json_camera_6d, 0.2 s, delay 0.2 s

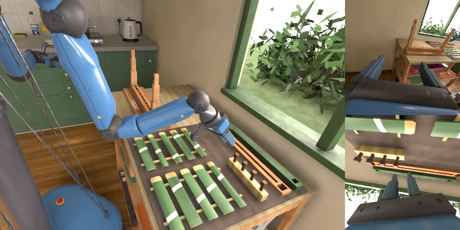R 216 96 763, 60 62 51, -50 -22 84, 26. L -675 -342 1286, 97 13 20, 11 52 -85, 94. Base. Camera 589, 7 -85 -52
{"right": {"position": [0.216, 0.096, 0.763], "rotation": [-0.631, 0.756, -0.174, -0.495, -0.219, 0.841], "gripper": 0.026}, "left": {"position": [-0.675, -0.342, 1.286], "rotation": [0.212, -0.845, -0.491, 0.106, 0.520, -0.848], "gripper": 0.094}, "base": [0.000, 0.000, 0.000]}

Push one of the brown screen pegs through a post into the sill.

{"right": {"position": [0.249, 0.113, 0.753], "rotation": [-0.716, 0.698, 0.032, -0.410, -0.457, 0.790], "gripper": 0.026}, "left": {"position": [-0.675, -0.341, 1.286], "rotation": [0.213, -0.845, -0.491, 0.106, 0.520, -0.848], "gripper": 0.094}, "base": [0.000, 0.000, 0.000]}
